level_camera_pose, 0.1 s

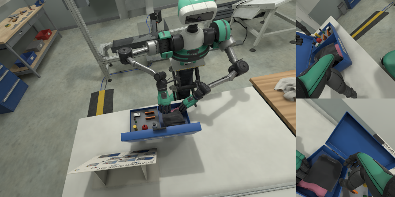R 17 760 501, -1 100 0, 11 0 -99, 42, tips 14 18 124, 21 75 125, 4 75 125, -13 76 122, -27 78 109. L 178 897 582, 9 100 -1, 99 -9 11, 96, tips 15 12 123, 21 -106 124, 4 -106 126, -13 -106 122, -28 -103 103. Base. Camera 1781, -11 78 61, 99 14 0
R504690375499600500511500401042t500500500i500500500m500500500r500500500l500500500 L544724395509600499599491511096t500500500i500500500m500500500r500500500l500500500 B500500500

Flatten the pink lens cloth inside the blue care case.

R504690375499600500511500401041r500500499 L545725397510599499599490510096t500500501m501502501l500499499
